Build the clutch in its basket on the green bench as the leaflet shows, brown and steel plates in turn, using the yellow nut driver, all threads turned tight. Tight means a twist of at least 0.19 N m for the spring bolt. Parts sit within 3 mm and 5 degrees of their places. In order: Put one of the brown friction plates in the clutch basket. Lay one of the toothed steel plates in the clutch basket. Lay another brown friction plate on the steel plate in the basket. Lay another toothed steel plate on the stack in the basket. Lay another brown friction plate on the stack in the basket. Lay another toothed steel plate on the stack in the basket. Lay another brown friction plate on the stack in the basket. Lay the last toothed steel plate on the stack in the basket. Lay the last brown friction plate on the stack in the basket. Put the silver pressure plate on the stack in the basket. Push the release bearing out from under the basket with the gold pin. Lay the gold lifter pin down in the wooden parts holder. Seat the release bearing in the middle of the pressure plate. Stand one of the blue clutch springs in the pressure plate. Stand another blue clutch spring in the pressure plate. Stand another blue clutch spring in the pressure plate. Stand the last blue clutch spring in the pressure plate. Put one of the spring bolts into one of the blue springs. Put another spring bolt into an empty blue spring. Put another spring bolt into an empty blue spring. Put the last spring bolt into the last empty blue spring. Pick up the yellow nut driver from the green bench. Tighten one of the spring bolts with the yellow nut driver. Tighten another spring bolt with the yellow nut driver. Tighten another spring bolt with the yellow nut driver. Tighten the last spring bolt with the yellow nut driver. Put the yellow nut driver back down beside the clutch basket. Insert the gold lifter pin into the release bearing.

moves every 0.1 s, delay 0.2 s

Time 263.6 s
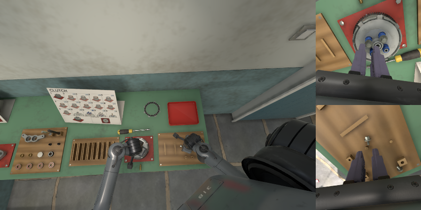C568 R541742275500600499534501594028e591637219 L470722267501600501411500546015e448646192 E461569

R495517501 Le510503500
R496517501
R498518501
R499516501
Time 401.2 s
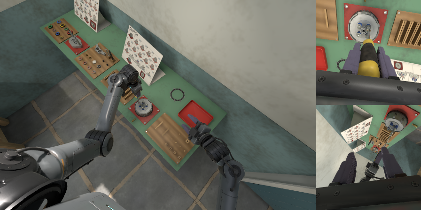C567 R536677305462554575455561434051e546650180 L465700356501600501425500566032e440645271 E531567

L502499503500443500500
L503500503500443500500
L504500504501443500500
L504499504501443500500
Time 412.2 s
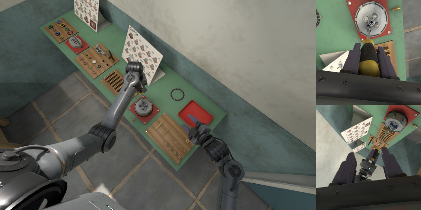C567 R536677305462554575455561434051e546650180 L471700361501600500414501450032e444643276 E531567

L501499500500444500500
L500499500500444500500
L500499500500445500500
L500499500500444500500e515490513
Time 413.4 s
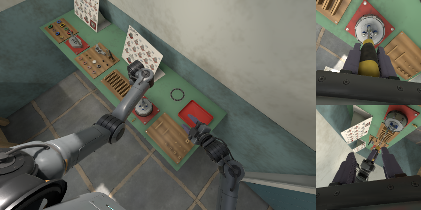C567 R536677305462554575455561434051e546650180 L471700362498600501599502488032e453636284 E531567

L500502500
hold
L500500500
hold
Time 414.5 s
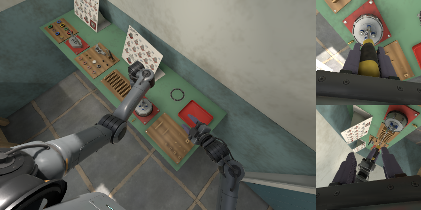C567 R536677305462554575455561434051e546650180 L472702361498600500600501502032e455636284 E531567

L500501500
hold
L500500500
hold
L500500500500501500500
L500500500500511500500
L499500500500525500500
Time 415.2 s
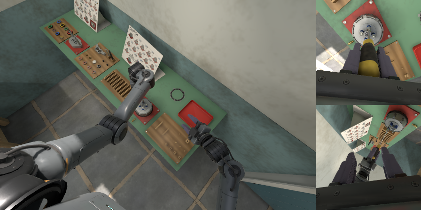C567 R536677305462554575455561434051e546650180 L472703361498600501600502502032e455636283 E531567

L499499500500539500500
L499499500500550500500
L500500500500556501500
L500500500500557501500
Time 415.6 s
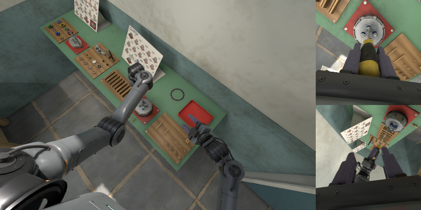C567 R536677305462554575455561434051e546650180 L472703361499600501591501458032e451640280 E531567

L499500500500556500500
L499500501500556500500
L499500501500556501500
L499500501500556501500
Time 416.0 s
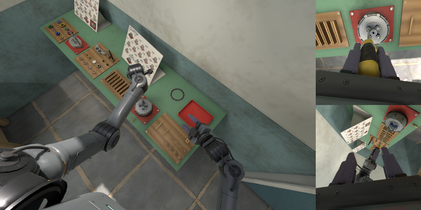C567 R536677305462554575455561434051e546650180 L471703361501600502527501404032e446642276 E531567

L499500501500556501500
L500500501500556500500
L500500501501556500500
L500500501501556500500
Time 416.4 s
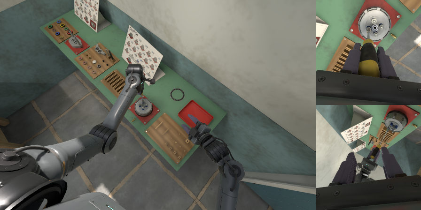C567 R536677305462554575455561434051e546650180 L471703361501600501445501417032e444643275 E531567

L501500501501556500500
L501500501501556501500
L501500501501556500500
L501500501500556500500e497495511
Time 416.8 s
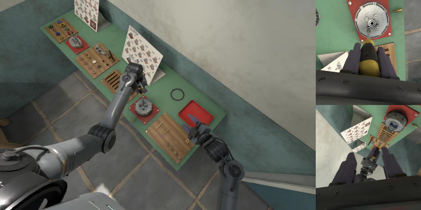C567 R536677305462554575455561434051e546650180 L471703361501600499401501487032e442643276 E531567

L502500501501556500500
L501500500501556499500
L501500500500556499500
L501500500500556500500
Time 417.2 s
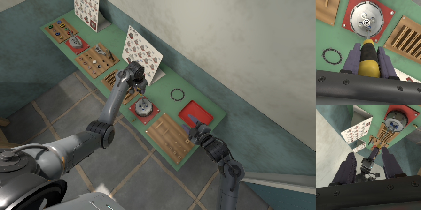C567 R536677305462554575455561434051e546650180 L472703362501600499426501567032e441641281 E531567

L501500499500556500500
L501500499500556500500
L501500499500556500500
L500500499500556500500
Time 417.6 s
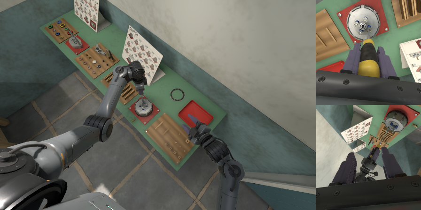C567 R536677305462554575455561434051e546650179 L472703361499600499502501600032e439637288 E531567

L499500499500556500500e492492512
L499500500500556500500e496498503
L500500499500555500500e499502498
L500500500500553500500e499502498
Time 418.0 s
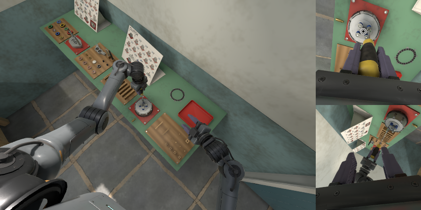C567 R536677305462553575455561434051e546650180 L472703361499600499577501563032e436634292 E531567

L500500500500542500500e498500500
L500500500500528500500e498500500
L500500500500514499500
hold
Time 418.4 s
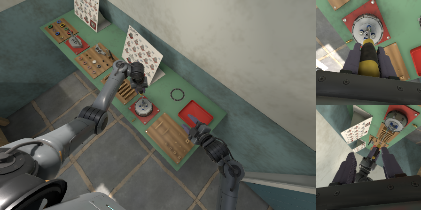C567 R536677305462554575455561434051e546650180 L472703361498600500600502499032e435635292 E531567

hold
L501499500500500500500
hold
hold
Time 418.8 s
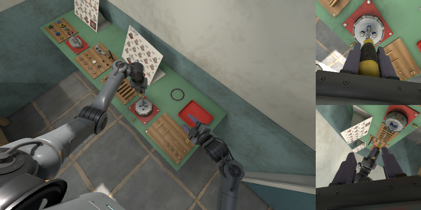C567 R536677305462554575455561434051e546650180 L472703361499600500600501491032e435635292 E531567

L500498500500498499500
L500497500500496499500e505503495
L500495501499491500500e509505492
L501495501499484500500
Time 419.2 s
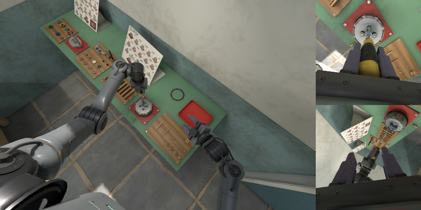C567 R536677305462554575455561434051e546650180 L472703361499600501600501493032e436635291 E531567

L500496500500471500500
L500498500500458500500
L500499500500450500500
L500499501500446500500
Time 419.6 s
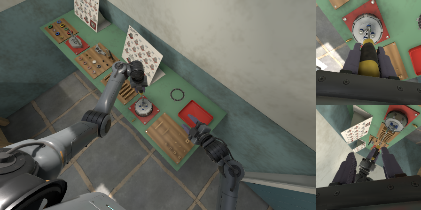C567 R536677305462554575455561434051e546650180 L472701361499600499596501527032e440638287 E531567

L500499501500445500500
L500499501500445500500
L500500500500445500500
L500500500500444500500
